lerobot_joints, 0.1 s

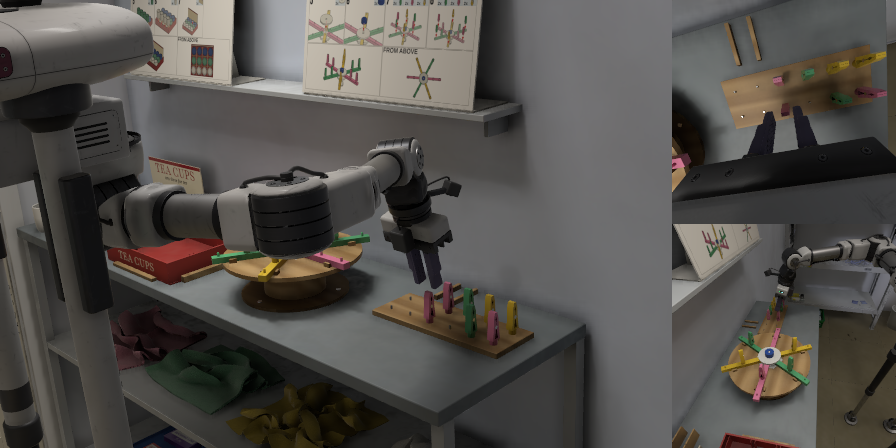R joints 87 96 -91 114 -92 74 29, 688 -225 90, 24 -1 -97, -2 -100 0, 26. Torso joints 609. Base. Camera -351 -1126 642, 65 70 -31, 71 -70 -7
{"j1.pos": 86.6, "j2.pos": 96.2, "j3.pos": -91.4, "j4.pos": 113.7, "j5.pos": -91.8, "j6.pos": 73.8, "j7.pos": 29.4, "grip.pos": 23, "t1.pos": 609.0, "forward.pos": 0.0, "left.pos": 0.0, "turn_left.pos": 0.0}

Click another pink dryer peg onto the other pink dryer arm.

{"j1.pos": 86.5, "j2.pos": 96.1, "j3.pos": -91.7, "j4.pos": 113.8, "j5.pos": -92.1, "j6.pos": 73.7, "j7.pos": 29.4, "grip.pos": 23, "t1.pos": 608.9, "forward.pos": -0.2, "left.pos": 0.0, "turn_left.pos": 0.0}
